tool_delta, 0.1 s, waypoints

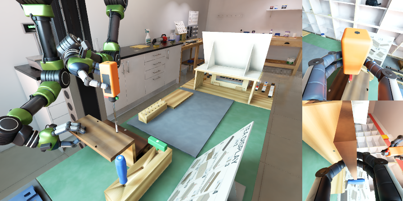R -271 391 486, 95 -1 31, -1 -100 0, 8, tips 0 -13 144, 12 12 146, -12 12 146. L -136 183 481, 85 40 -33, -35 -1 -94, 35, tips 0 26 145, 12 -25 145, -12 -25 145. Base. Camera 534, -1 46 89, 100 1 0

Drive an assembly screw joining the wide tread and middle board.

R500500500500500500492t500536476i500465477m500465478 L494500503500500500486t500458478i500534485m500535484 B500500500
